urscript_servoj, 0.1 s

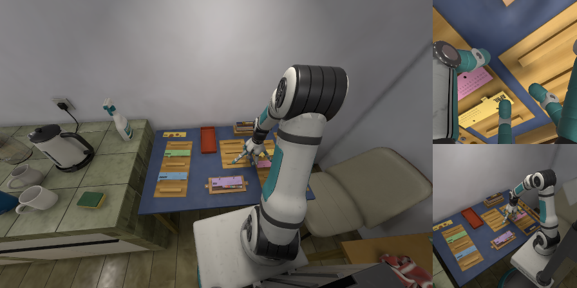R joints 22 24 123 2 34 -14, 460 -155 106, -1 3 -100, 99 -17 -1, 64, tips 0 -40 146, 113 -37 129, 24 32 146, -23 33 146, -106 -34 136. Torso joints 702. Base. Camera 16 167 844, 62 -16 -77, -24 -97 0
servoj([0.3846, 0.4201, 2.1469, 0.0392, 0.5889, -0.2497])
rq_move(151)
set_thumb([0.000, -0.040, 0.146])
set_index([0.113, -0.037, 0.129])
set_middle([0.024, 0.032, 0.146])
set_ring([-0.023, 0.033, 0.146])
set_little([-0.106, -0.034, 0.136])
set_torso([0.702])
set_base([0.000, 0.000, 0.0000])

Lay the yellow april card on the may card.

servoj([0.4575, 0.4926, 2.0207, 0.0263, 0.6392, -0.3106])
set_thumb([0.000, -0.041, 0.146])
set_index([0.113, -0.036, 0.129])
set_middle([0.023, 0.033, 0.146])
set_little([-0.109, -0.036, 0.132])
set_base([0.000, 0.000, -0.0001])
